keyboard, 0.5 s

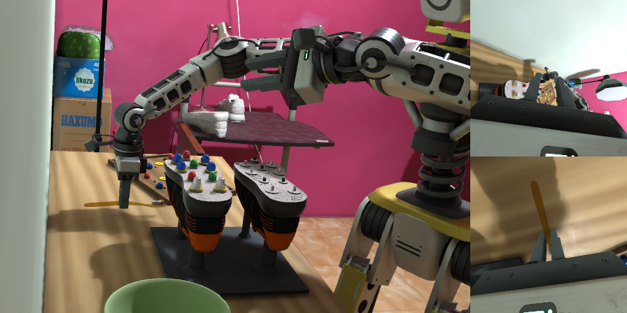R -202 535 1321, -1 100 -1, -27 0 96, 10. L 44 140 939, -81 32 49, 10 -75 66, 30. Base. Camera 1350, 3 28 96, 99 -12 0

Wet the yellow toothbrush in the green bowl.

R> d25 r109 s43 k9 q14 j3 x10
